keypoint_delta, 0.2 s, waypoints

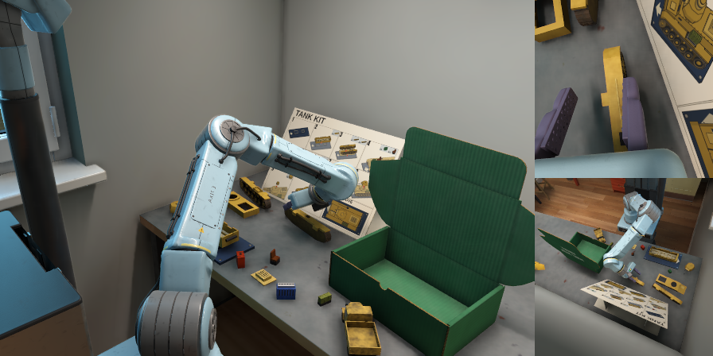R 107 594 1152, -42 64 64, 83 0 55, 48. Camera 663, 1 41 91, 100 -1 0

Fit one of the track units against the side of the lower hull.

R499509500512500508491500492
